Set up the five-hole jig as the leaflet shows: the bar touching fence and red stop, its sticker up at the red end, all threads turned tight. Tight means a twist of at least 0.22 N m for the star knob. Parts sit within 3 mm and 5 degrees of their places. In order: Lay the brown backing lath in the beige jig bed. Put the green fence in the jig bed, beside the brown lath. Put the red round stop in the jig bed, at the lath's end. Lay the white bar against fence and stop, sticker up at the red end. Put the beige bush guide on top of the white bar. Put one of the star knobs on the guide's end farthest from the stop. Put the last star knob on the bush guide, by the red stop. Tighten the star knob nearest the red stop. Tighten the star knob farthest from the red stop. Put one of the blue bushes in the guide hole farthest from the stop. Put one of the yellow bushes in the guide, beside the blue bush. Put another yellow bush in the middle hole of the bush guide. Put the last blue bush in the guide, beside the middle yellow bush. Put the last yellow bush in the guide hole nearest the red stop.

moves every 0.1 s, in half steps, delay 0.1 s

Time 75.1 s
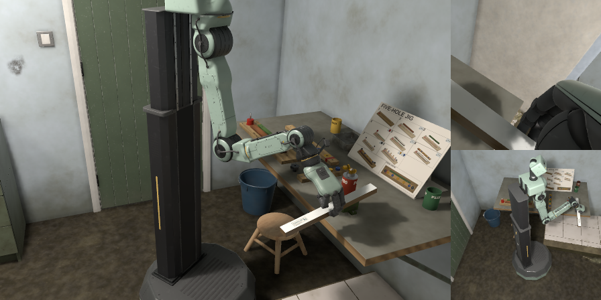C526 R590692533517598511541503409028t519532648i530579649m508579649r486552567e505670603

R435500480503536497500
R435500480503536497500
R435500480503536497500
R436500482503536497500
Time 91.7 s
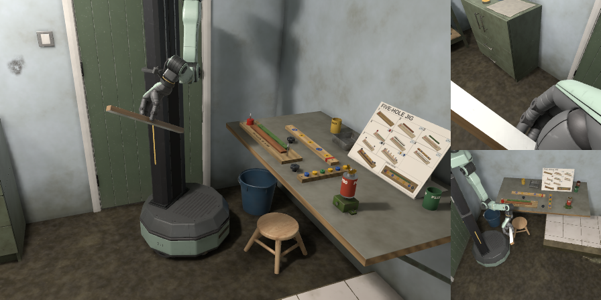C526 R425661656492582443426534558028t519531649i531578649m508578649r486552567e458634755

B500500571
B500500571
B500500571
B500500571
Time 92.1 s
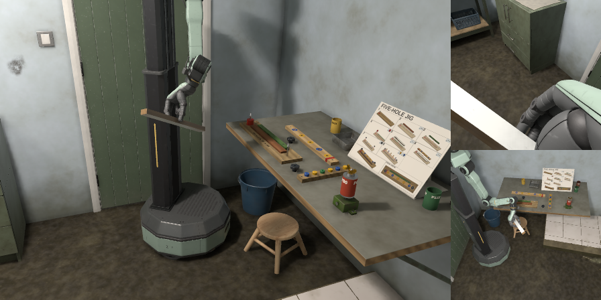C526 R451661656503582442416534543028t519531649i531578649m508578649r486552567e464634759

B500500570
B500500569
B500500568
B500500567
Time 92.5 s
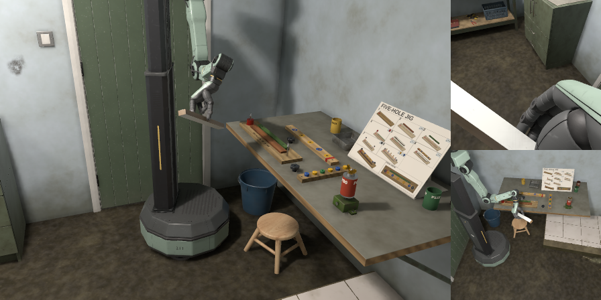C526 R481661662515582444409534524028t519531649i531578649m508578649r486552567e471634765

B500500566
B500500564
B500500562
B500500560
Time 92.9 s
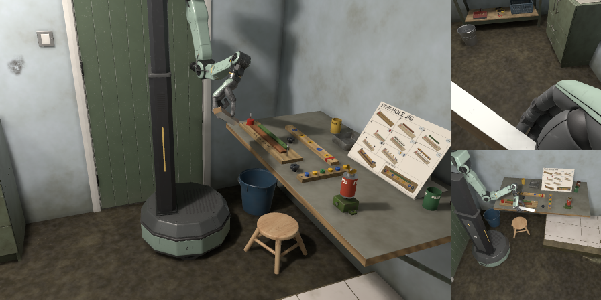C526 R509661674528582449406534503028t519531649i531578649m508578649r486552567e477634774

B500500558
B500500556
R499498498 B500500554
B500500552
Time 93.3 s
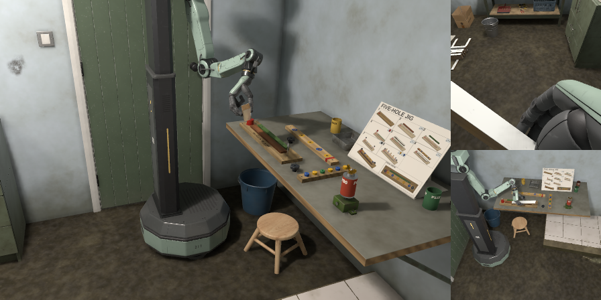C526 R527661687535582454407534488028t519531649i531578649m508578649r486552567e479634779

B500500549
R498498501 B500500546
B500500543
B500500540
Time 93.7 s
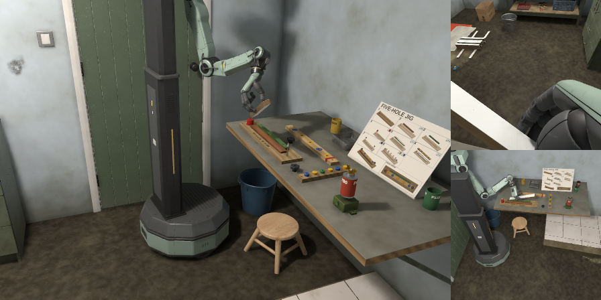C526 R542661701542582460410534474028t519531649i531578649m508578649r486552567e481634785

B500500537
B500500534
B500500530
B500500527
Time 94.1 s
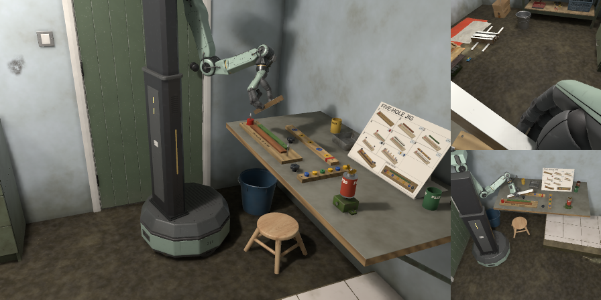C526 R553661715547582466414534462028t519531649i531578649m508578649r486552567e482634791

B500500524
R499500498 B500500520
B500500516
R499498498 B500500513
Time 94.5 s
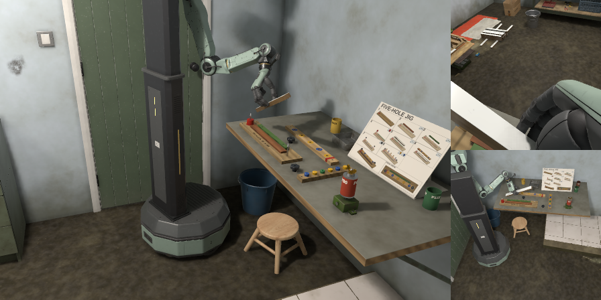C526 R558661723549582469416534457028t519531649i531578649m508578649r486552567e482634793

B500500509
B500500505
hold
hold
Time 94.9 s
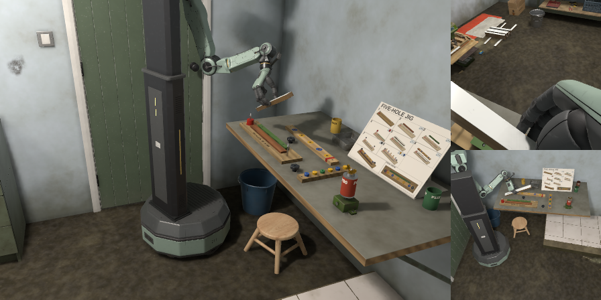C526 R560661725550582470418534455028t519531649i531578649m508578649r486552567e482634794

hold
R497500500503500503500t503531490
R494504499503500507500
R496514498504500512500
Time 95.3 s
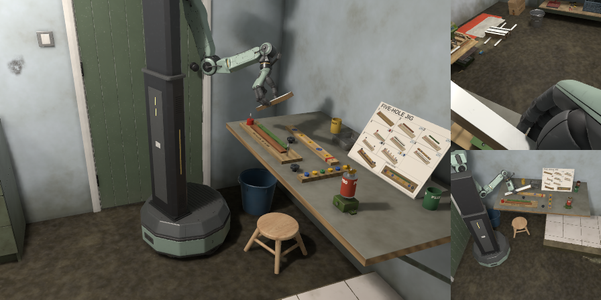C526 R559661725549582471417533455028t519531649i531578649m508578649r486552567e482634794

R496524495507502515500
R497530493509502518500
R498534491512502524500
R500536490514502527500
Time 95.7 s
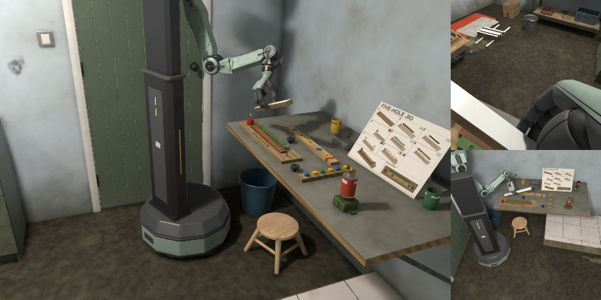C526 R558668724537590476413525458028t520531649i531578649m508578649r486552567e489632790

R501536489516502526500
R502534490517502527500
R501530492516502526500
R501526494515500521500
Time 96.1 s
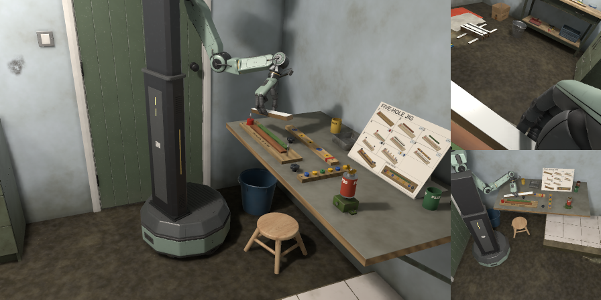C526 R557676722517598487408511461028t520531649i531578649m508578649r486552567e499625784

R502522496514500520500
R502516499510502515500
R498510501507502512500
R498508504508500509500
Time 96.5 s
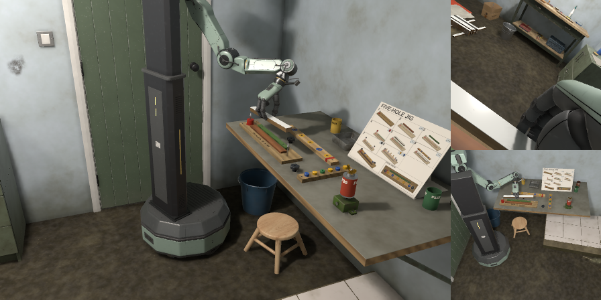C526 R557681722504600496407502463028t520531649i531578649m508578649r486552567e506621780

R501508504505500506500
R498514504503502503500
R498522504
R500526503500500500500
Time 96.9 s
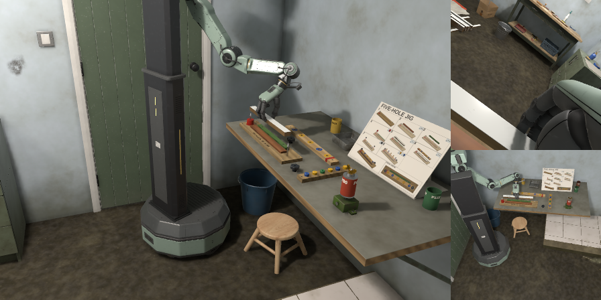C526 R557684723498600500407498463028t520531649i531578649m508578649r486552567e509618778

R501524502
R500514500
hold
hold
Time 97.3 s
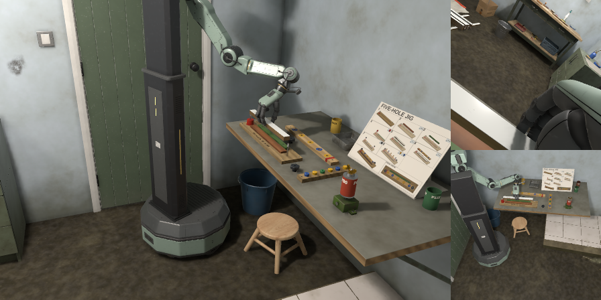C526 R557689723498600500407498463028t520531649i531578649m508578649r486552567e510618778

hold
hold
R499506498
R499516496
R499518496500502500500
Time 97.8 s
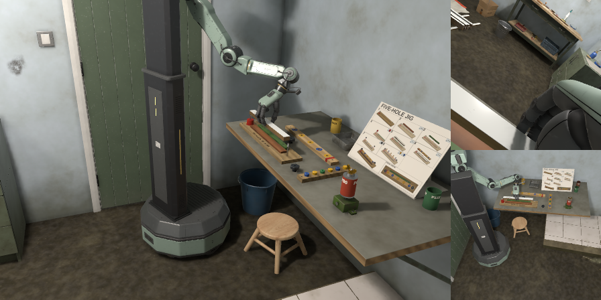C526 R557689723498600500407498463028t520531649i531578649m508578649r486552567e510618778

R497516497
R499518498
R500518500
R500516500
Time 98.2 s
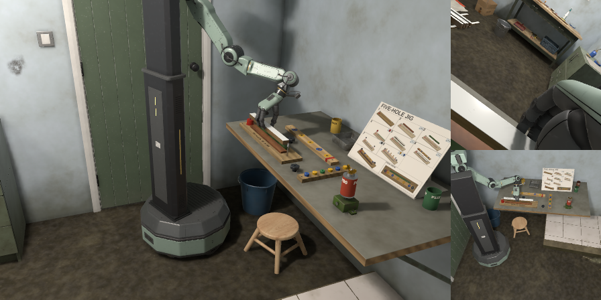C526 R556694722498600500407498464028t520531649i531578649m508578649r486552567e511617777

R500514500
R500508500
R498502501
hold
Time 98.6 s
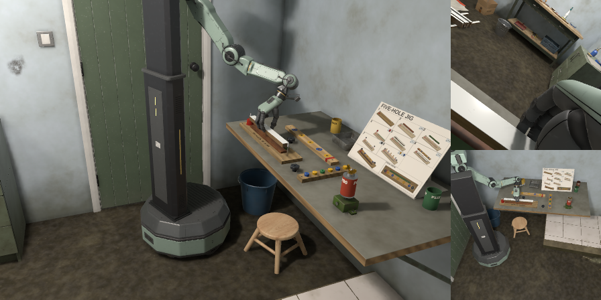C526 R556697722498600500407498464028t520531649i531578649m508578649r486552567e512616776

hold
R500502500
R500508500
R500516500
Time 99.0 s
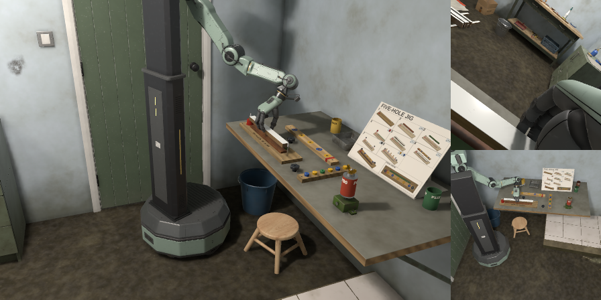C526 R556698722498600500407498464028t520531649i531578649m508578649r486552567e512616776

R500522500
R500522500
R500516500
hold
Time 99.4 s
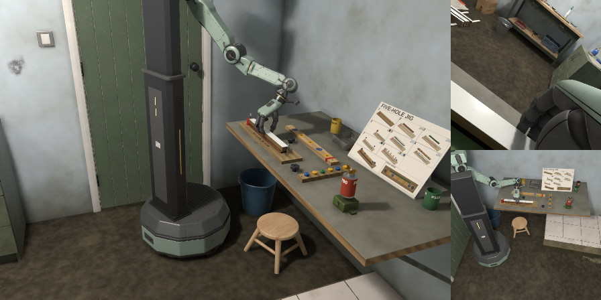C526 R556702722498600500407498464028t520531649i531578649m508578649r486552567e514614775

R498500501
hold
hold
R503500503
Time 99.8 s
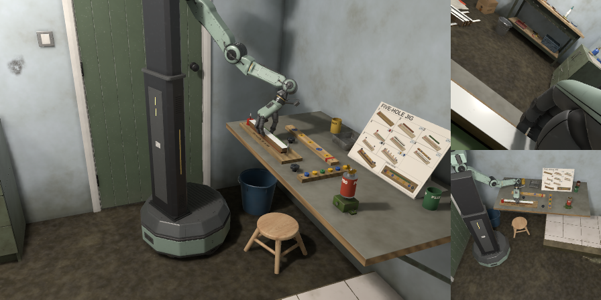C526 R556703722498600500407498464028t520531649i531578649m508578649r486552567e514613775

R504502505
R502500506
R502500506
hold
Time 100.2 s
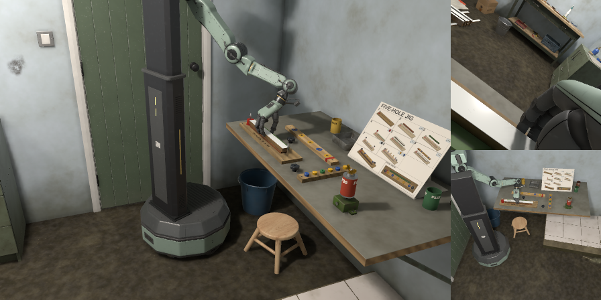C526 R557704723498600500407498464028t520531649i531578649m508578649r486552567e515613775

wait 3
R498502501t502524493i498489497m499487495
Rt501508498i499496499m500496498
Rt500499500i500501500m500501500
hold
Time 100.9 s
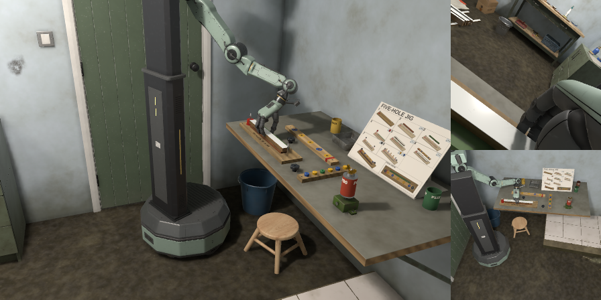C526 R557704723499600500407499464029t520531648i530579650m508579649r486552567e515613775

Rt500499500
Rt500499500i500500499m500500499
Rt500496500i500502500m500502500
Rt500492500i500507500m500507500r500498504
Rt499490500i500510500m500509500r500497507
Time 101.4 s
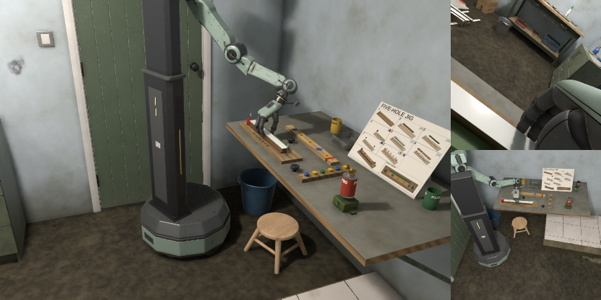C526 R557704723499600500407499464033t520529648i531581649m508581649r486552567e515613775

Rt499491500i500506500m500506500r500497508
Rt499493500r500499507
Rt500496501r500499505
Rr500500504
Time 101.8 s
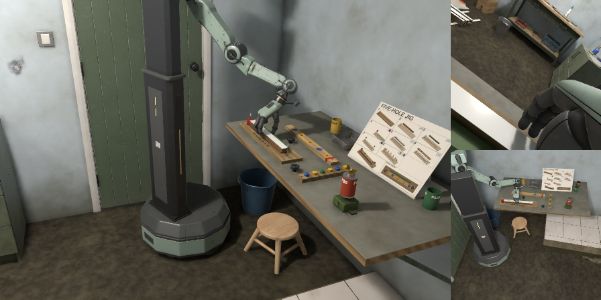C526 R557704723499600500407499464050t519520648i531589650m509589649r487549577e515613775

Rt500499501
hold
Rt500499500
Rt501500500
R501502502
R504502502500500500500t500501500
R507502502t500501500
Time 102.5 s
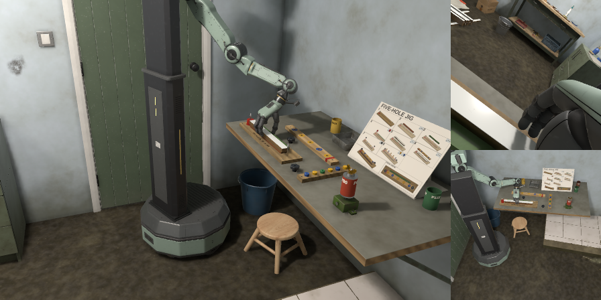C526 R557704724499600500407499464049t519522649i531589650m509589649r487549580e515613775

R508502504
R508502504
R507502502
R501500502
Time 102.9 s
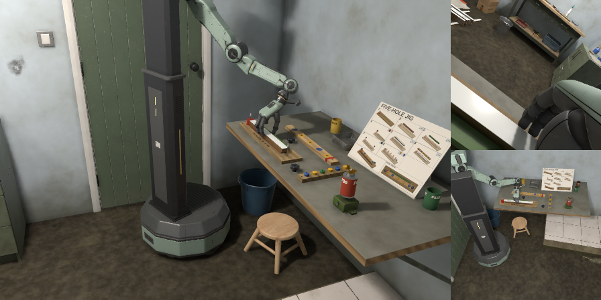C526 R559704724499600500407499464047t519523649i531589650m509589649r487549580e517611775

R493498498
R486500496t500501500
R489498496t500501500
hold
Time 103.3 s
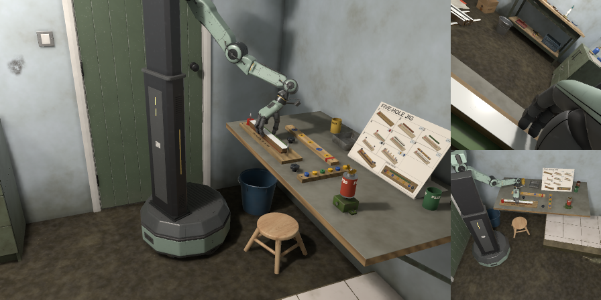C526 R557704724499600500407499464051t519520649i531589650m509589649r487549580e515613775

Rt501505499
hold
R497498500t501506499
R497482500t501507499
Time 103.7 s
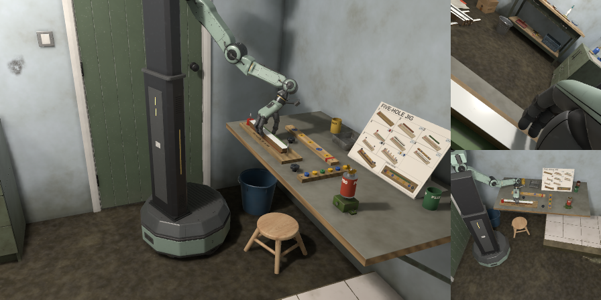C526 R557704724499600500407499464051t519519649i531589650m509589649r487549580e515613776

R499462498500498500500t501504500i500503501m500503501
R502446499500492500500t500497500i500505500m500505500
R506436501500484500500t499494500i500504500
R513438500500468500500m500502500
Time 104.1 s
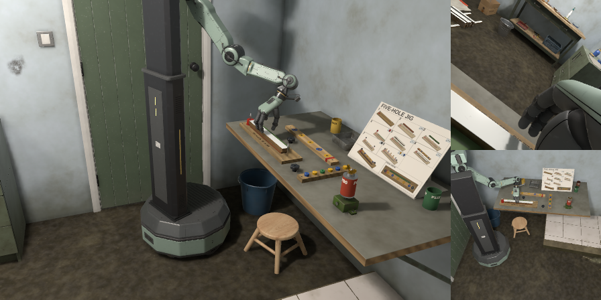C526 R557695723499600500408499460052t520522648i531593650m509593650r487549580e509618779

R518446501500452500500t500497500
R521454501498446501500
R524462501498446501500
R526466500500446500500
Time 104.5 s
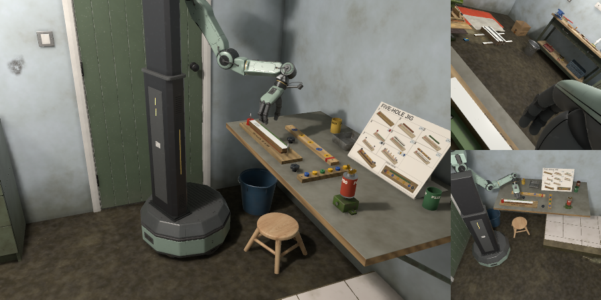C526 R561684723499600500424499435057t519518648i531594650m509594650r487549580e504623783

R527470499500444500500
R528474500500444500500
R530476502499446498500
R530476502499446498500
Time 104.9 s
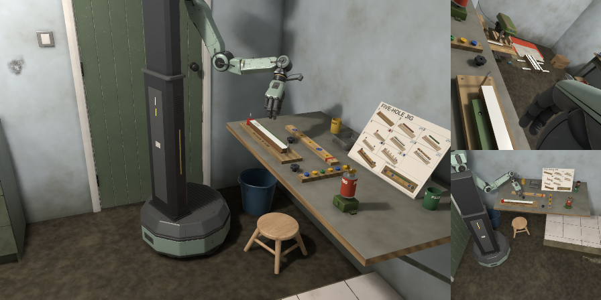C526 R567677723499600499463499407057t520518648i531594650m509594650r487549580e496628788

R528480500499446498500
R530480499499446498500
R530482499500446500500
R530482499499446498500
